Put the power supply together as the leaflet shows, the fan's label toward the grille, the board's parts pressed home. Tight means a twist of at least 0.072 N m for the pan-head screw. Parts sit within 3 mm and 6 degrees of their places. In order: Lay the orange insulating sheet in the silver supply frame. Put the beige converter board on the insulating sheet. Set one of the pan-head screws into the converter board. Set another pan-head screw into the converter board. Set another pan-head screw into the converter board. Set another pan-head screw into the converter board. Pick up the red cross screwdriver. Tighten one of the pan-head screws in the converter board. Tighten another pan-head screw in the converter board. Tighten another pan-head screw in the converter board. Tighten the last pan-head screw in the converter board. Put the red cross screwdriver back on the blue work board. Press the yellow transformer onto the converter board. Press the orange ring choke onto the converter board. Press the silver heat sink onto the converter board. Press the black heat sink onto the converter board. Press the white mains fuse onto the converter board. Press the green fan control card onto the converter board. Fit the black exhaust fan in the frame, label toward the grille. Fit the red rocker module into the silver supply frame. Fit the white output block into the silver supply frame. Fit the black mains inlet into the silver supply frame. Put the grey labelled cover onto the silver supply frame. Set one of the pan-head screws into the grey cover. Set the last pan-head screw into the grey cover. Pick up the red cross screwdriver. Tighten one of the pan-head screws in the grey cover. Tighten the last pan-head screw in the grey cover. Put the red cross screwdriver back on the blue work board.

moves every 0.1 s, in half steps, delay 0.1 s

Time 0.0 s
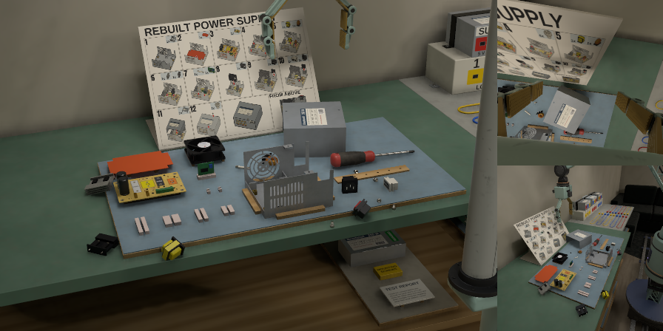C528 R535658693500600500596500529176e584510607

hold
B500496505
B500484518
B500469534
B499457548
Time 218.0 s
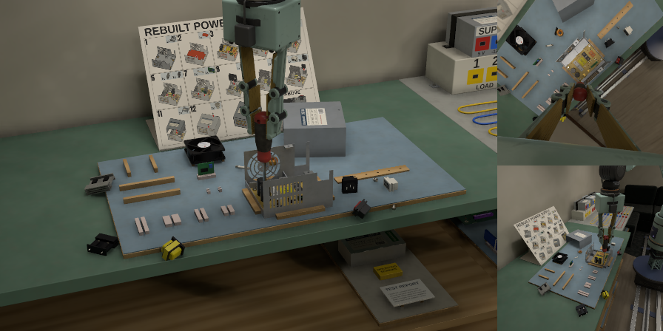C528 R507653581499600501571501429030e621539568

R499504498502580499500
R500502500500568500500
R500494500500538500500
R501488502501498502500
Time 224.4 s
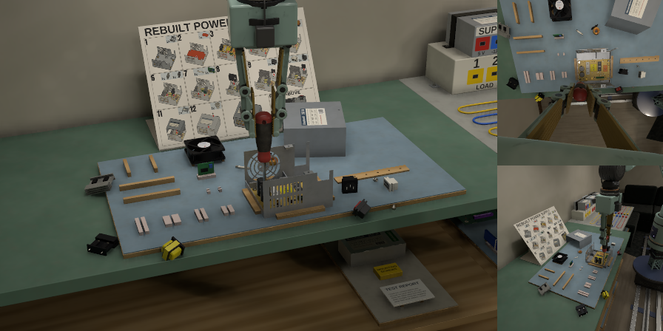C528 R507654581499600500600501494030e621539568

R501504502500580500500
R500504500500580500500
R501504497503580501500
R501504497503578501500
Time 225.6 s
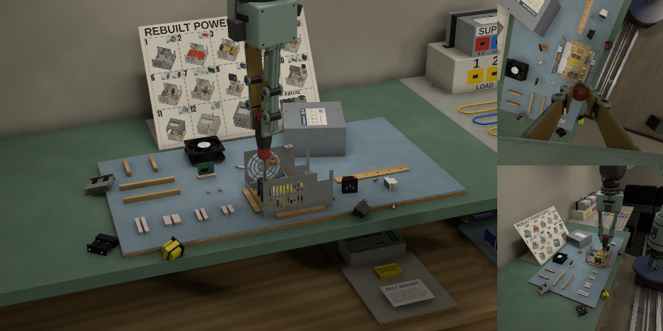C528 R507652581500600501561501421030e621539568

R499498503501422502500
R499498503500422500500
R499500503500424500500
R498500501500424500500
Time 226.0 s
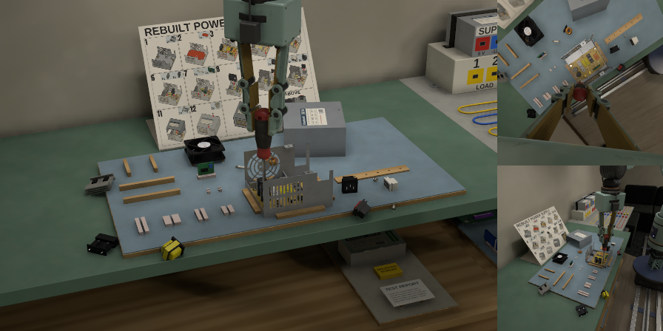C528 R507652582499600501595502469030e622538568

R498498501500424500500
R498500501500422500500
R498500501500424500500
R498498501500424500500
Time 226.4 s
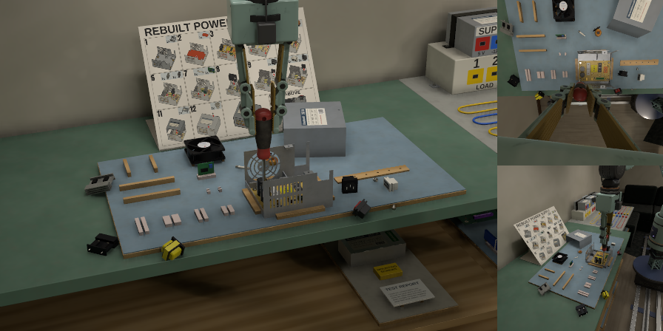C528 R507652582498600500596502527030e622539569

R497500499500422500500
R497500499500422500500
R499500498500420500500
R500500500500420500500
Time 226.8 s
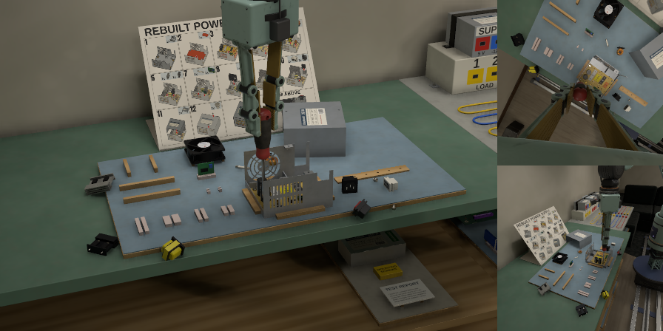C528 R506652582499600499564502577030e621540569

R498500501500420500500
R497500499500420500500
R499500498500420500500
R499500498500420500500
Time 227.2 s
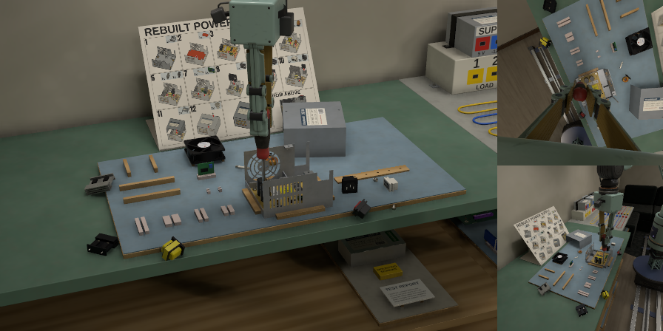C528 R506652582500600498507502600030e620541569

R499502498500428500500
R499510498500458500500
R500514500500486500500
R500510500
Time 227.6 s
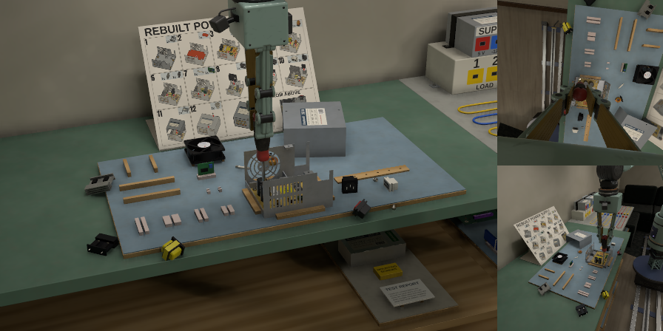C528 R506654581500600498473502596030e619542569

hold
hold
R503504501501530502500
R503504501501558502500
R501504502501568502500
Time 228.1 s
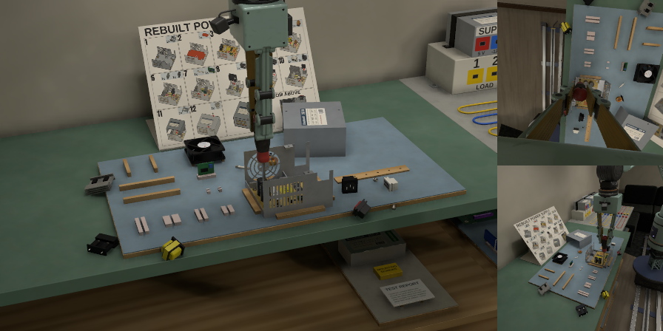C528 R506654581499600498487502599030e620541569

R499504503500568500500
R501504502500568500500
R501504502501568502500
R501504502500568500500
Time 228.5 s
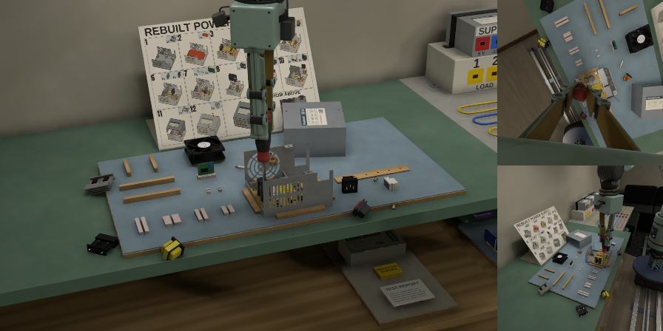C528 R506654582499600499538502593030e621540569

R501504502500568500500
R501504502500568500500
R503504501503568501500
R500504500502568499500
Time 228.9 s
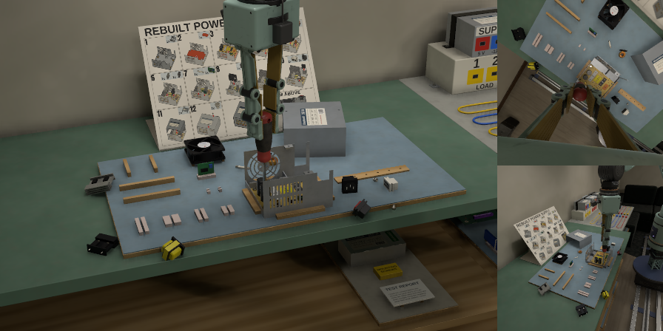C528 R507654582498600499579502562030e622539569

R500504500500568500500
R501504502500568500500
R503504501503568501500
R502504499503568501500
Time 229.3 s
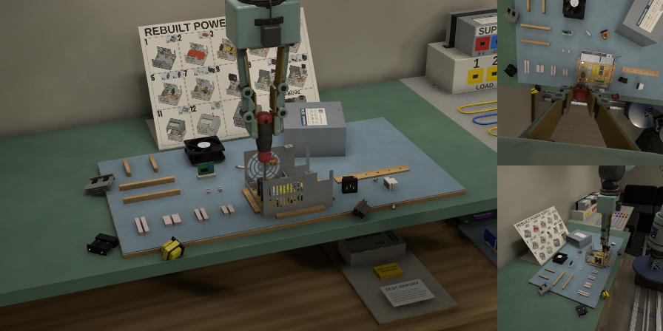C528 R507654582498600500599502515030e622539569

R502504499502570499500
R500504500502570499500
R500504500502568499500
R502504499502570499500
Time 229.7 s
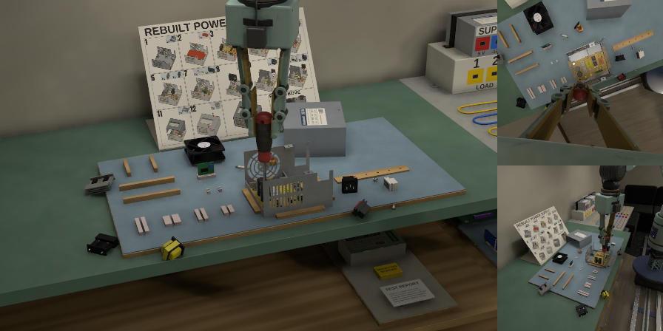C528 R507654581499600501594501465030e621539568

R502504499502568499500
R500500500500490500500
hold
hold
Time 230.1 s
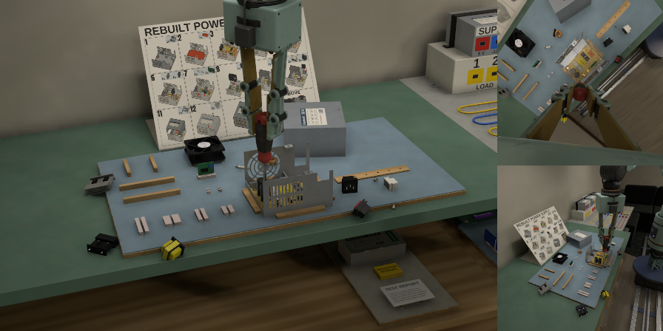C528 R507654581499600501586501450030e621539568

hold
hold
R500502500502518499500
R500504500502534499500
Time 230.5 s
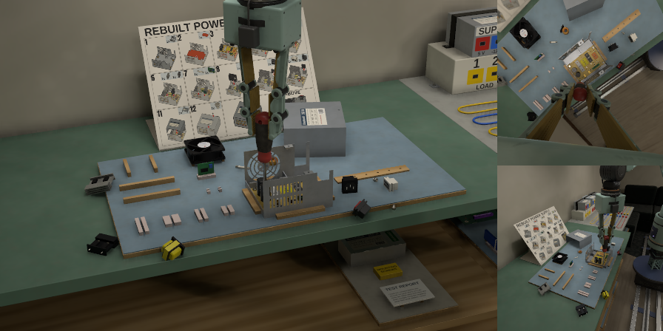C528 R507654581499600501586501450030e621539568

R500504500503526501500
hold
hold
hold
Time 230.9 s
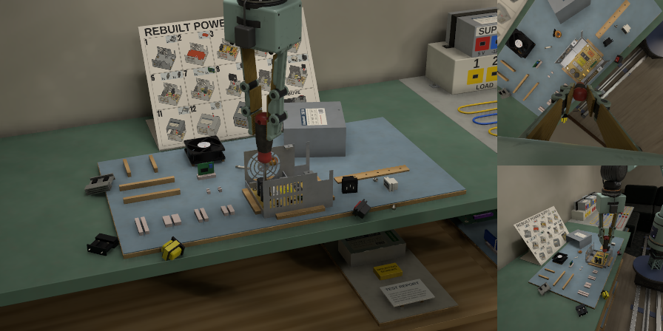C528 R507654581499600502578502438030e621539567

R501504502502500499500
R501504502502496499500
R501502502502494499500
R501500502502494499500
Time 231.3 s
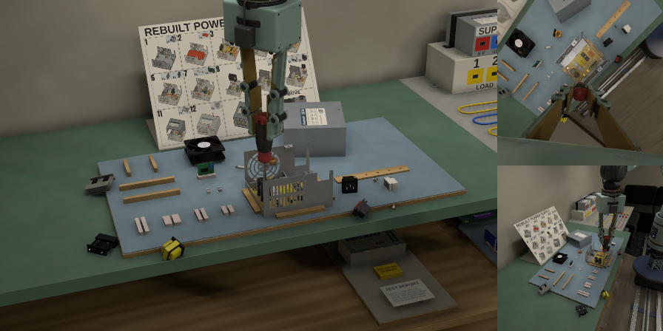C528 R507654581499600501579501439030e621539568

R501492502
R501480502502498499500
R503460501502488499500
R504448500502472499500
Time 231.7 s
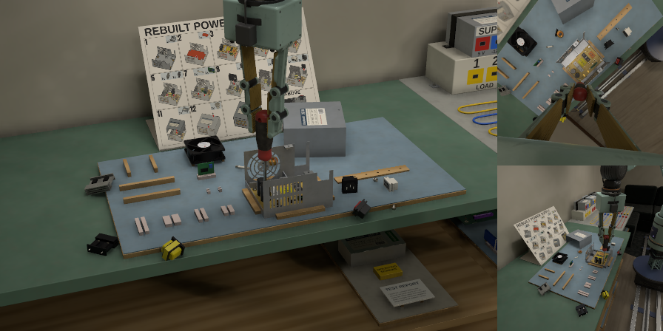C528 R507651581500600502582501442030e622538567

R508454502499458498500
R512472505499446498500
R510482506499440498500
R511480503501440497500
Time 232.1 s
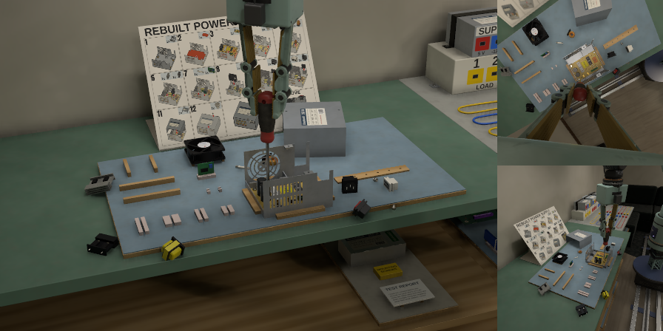C528 R509643582499600502597501474030e625534568

R511482503501442497500
R513484502501442497500
R514484504501440497500
R514486504499440498500
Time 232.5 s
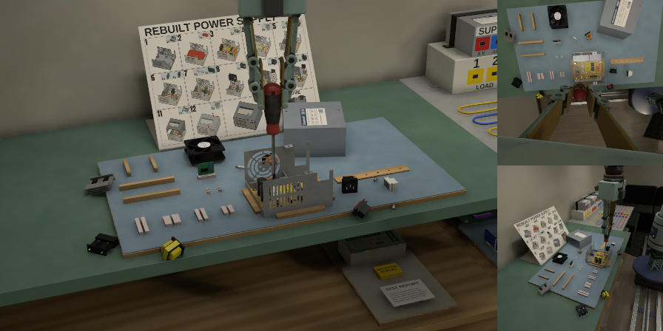C528 R512639583500600502598500519030e628531568

R514486504499440498500
R514486504499440498500
R514486504501440497500
R512488505500442496500
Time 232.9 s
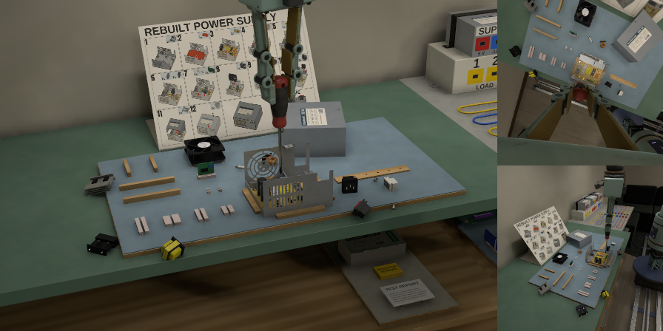C528 R515636583500600502579499561030e631528568

R511490503500442496500
R514490504499440498500
R514490504499440498500
R514490504500440500500
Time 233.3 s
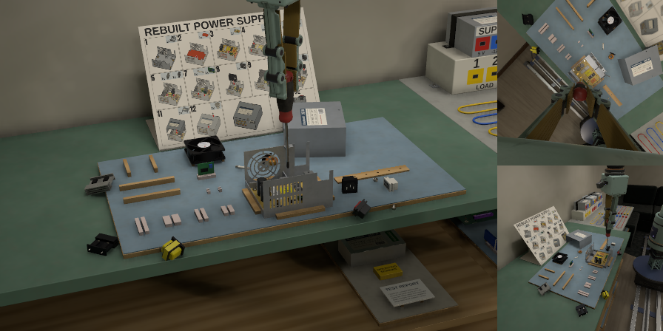C528 R518633584501600502544498590030e632526568

R514492504499440498500
R515492503501440497500
R514494504501440497500
R513496502499440498500
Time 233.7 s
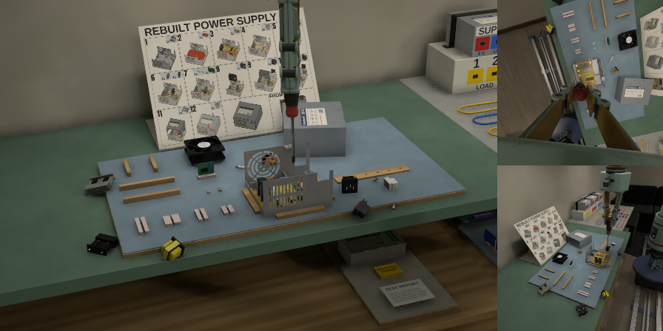C528 R521632585501600502499498600030e635523569

R514494504499440498500
R514496504499442498500
R514496504499442498500
R514498504499440498500
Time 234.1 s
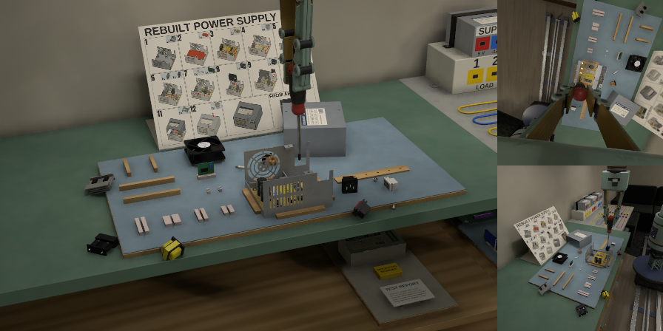C528 R524631586501600502455499589030e638521569

R514500504499440498500
R514500501499440498500
R514502501499440498500
R515502503499440498500
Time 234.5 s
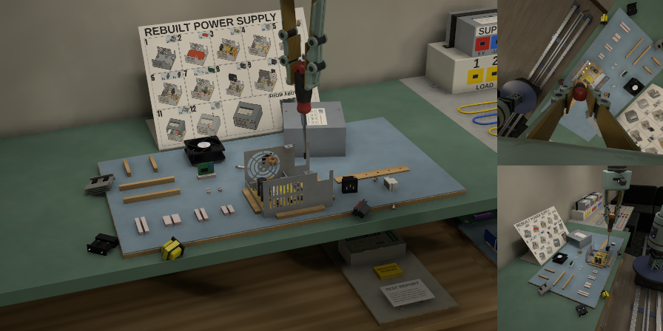C528 R527631586501600501419500559030e640519569

R514504504499442498500
R515506503499442498500
R515510503499440498500
R515510503499440498500
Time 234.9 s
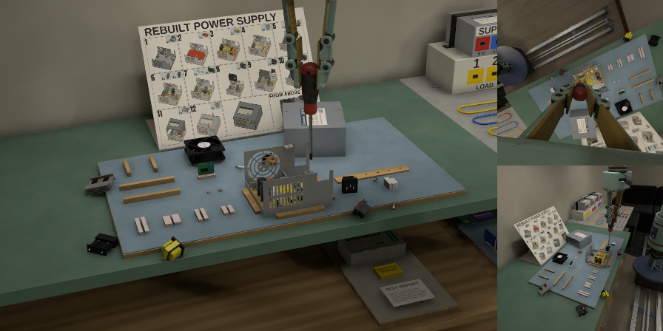C528 R530632587501600501402501517030e642517570

R514514501499440498500
R513514502499440498500
R514518504499440498500
R515522503499440498500
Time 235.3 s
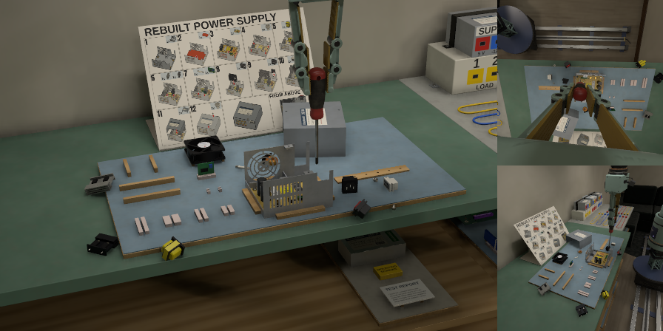C528 R533636588502600501404502471030e643516570

R515526503500440500500
R515530503500440500500
R515536503499444498500
R513538502499450498500
